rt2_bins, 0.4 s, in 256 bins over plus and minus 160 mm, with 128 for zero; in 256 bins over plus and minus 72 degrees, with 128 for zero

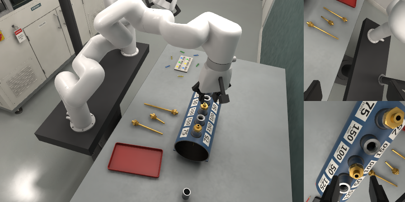R 633 -268 249, -1 0 -100, -90 -44 0, 44. L 346 24 372, -21 -56 -80, -88 -24 41, 89. Camera 594 -856 818, -20 65 -73, 95 30 0

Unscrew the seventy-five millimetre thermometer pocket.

0 125 129 117 128 128 128 137 128 128 128 128 128 128 0
